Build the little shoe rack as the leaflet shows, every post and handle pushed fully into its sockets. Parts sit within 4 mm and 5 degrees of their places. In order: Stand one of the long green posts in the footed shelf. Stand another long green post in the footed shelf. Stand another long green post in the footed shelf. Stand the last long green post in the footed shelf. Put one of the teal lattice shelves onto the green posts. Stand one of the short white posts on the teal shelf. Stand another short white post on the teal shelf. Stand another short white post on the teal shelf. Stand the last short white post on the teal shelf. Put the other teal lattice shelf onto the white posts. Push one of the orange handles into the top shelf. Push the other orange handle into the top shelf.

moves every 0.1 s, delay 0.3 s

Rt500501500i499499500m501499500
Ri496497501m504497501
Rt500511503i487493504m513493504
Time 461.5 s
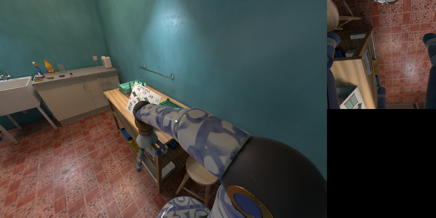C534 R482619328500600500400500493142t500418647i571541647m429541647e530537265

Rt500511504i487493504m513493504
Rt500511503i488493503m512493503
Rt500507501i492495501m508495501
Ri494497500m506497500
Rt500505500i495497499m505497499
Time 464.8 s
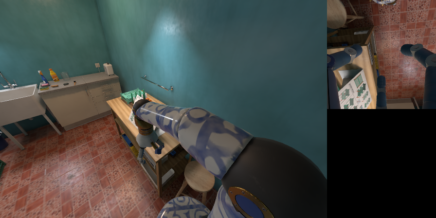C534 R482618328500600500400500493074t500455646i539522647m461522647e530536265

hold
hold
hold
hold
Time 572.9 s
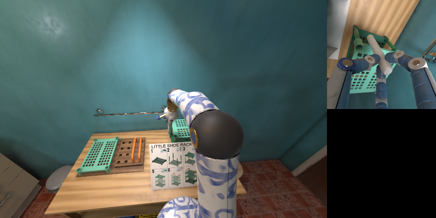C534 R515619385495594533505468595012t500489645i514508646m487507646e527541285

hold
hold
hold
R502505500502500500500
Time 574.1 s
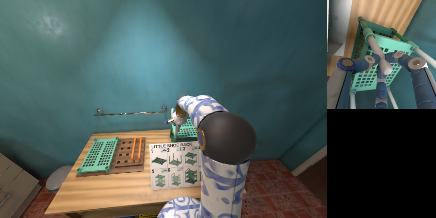C534 R523627383497594535508465593012t500489645i514508646m487507646e528541285

hold
hold
Rt500512494i476489485m524489484
R500503500t500504498i491496496m509496496
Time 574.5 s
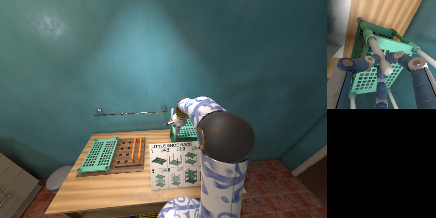C534 R523629384496593536508464593012t500489645i514508646m487508646e528541285

R500502500t500499500i500500501m500500501
Rt500499500i501500500m499500500
Rt500498500i501501500m499501500
Rt500497500i501501499m499501499
Rt500492500i504503499m496503499
R500499500t500486501i510506499m490506499
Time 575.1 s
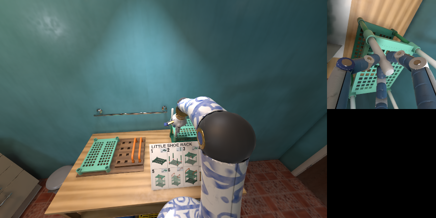C534 R523630383496593536508465593016t500488645i516509647m485509647e528541285

Rt500487501i509506500
Ri506503501m493504501
Rt500496501i502501501m497501501
R500496500
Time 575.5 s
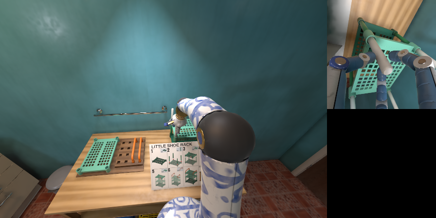C534 R523630383496593536508465593036t500475646i523514646m477513646e528541285

R500487500
R499478500
R496470499
R489470497499498499500
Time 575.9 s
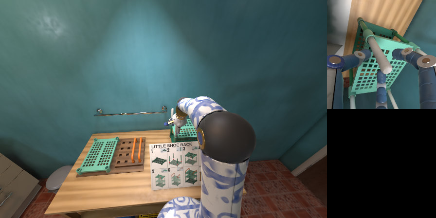C534 R523627383496593536508465593043t500471647i526515647m474514647e528540284

R477479493499492498500
R465492491499486497500
R457504489499483496500
R452511487499482495500
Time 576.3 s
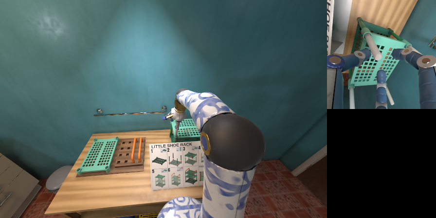C534 R517616382496594535503465594043t500471647i526515647m474514647e528539281

R451514487499482496500
R451515487499482496500
R452515487499482496500
R451515486500482496500e483504505
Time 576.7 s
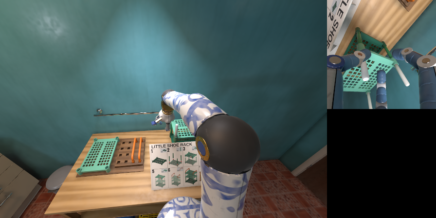C534 R498619377493594532476467591043t500471647i526515647m474514647e525540281

R451515486501482496500
R452516487501482496500
R455520488501482496500
R456523488501482496500
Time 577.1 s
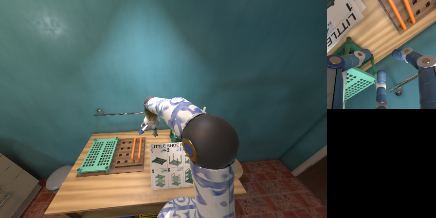C534 R476626371492595530451470582042t500471647i526515647m474514647e518542284

R457527488502482497500
R458529489502482497500
R460531489502482497500
R461532489503482497500
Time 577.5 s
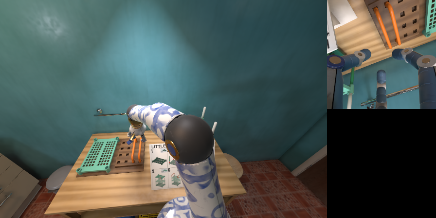C534 R457636366490595529429473565042t500471647i526515647m474514647e510545288

R461533489503482497500
R461533489503482497500
R461533489504482498500
R461533490504482498500
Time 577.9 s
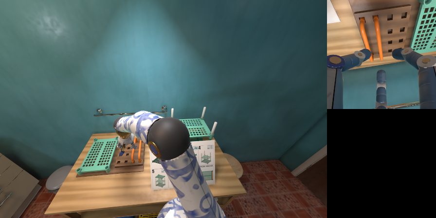C534 R440650362487595529413475543042t500471647i526515647m474514647e499552294

R461533489504482498500
R460533489504482498500
R461532490504482499500
R462532490504482499500
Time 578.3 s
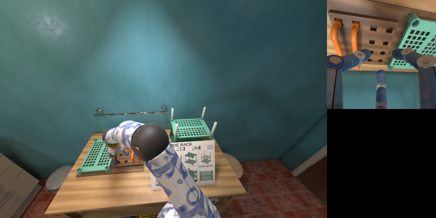C534 R423665357484594530404478517042t500471647i526515647m474514647e488561297

R464532490504484500500
R468530491504487500500
R480523495503490500500
R490515498502494501500
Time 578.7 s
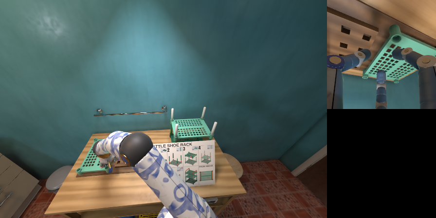C534 R406679352478593529402480490042t500471647i526515647m474514647e477573300

R497506501
hold
hold
R502506500
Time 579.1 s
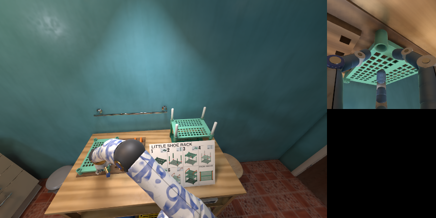C534 R400686351475592530404481480042t500471647i526515647m474514647e473580301

R502513499
R501517499
R501517500
R501515500
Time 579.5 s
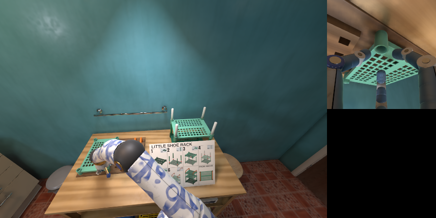C534 R400689351475592530404480480042t500471647i526515647m474514647e472581301

R500513499
R500507500
hold
R501500500
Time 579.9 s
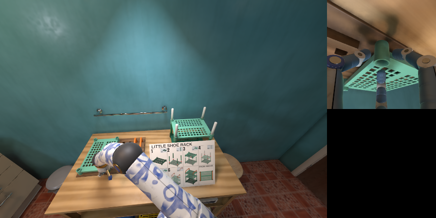C534 R400695351475592530404480480042t500471647i526515647m474514647e470585301

hold
hold
hold
Rt500506500i495497500m505497500
R500500500t500511500i490495500m510495500
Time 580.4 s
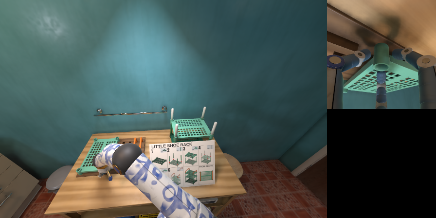C534 R400696351475592530404480480042t500471647i526515647m474514647e470585301

Rt500503499i496498499m504498499
Rt500512495i485491493m516491493
Rt500519490i477486486m525486485
Rt500524488i472484482m529483481
Rt500518492i478488487m522487487
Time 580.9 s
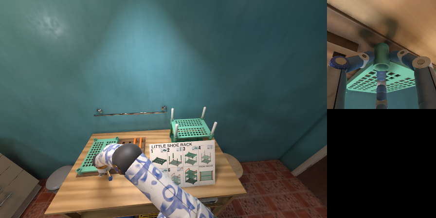C534 R400696351475592530404480480028t500478646i519511646m481511646e470585301

hold
Rt500519491i476487486m523486486
Rt500521489i473485483m526484483
Rt500524487i471484480m529483479
R500496500501500501500t500525486i470483479m530482478
R500489500502500502500
R501484500503500503500
R502482499504500503500t500522488i473484481m528483480
R505482497504500503500t500516493i480486488m524487486
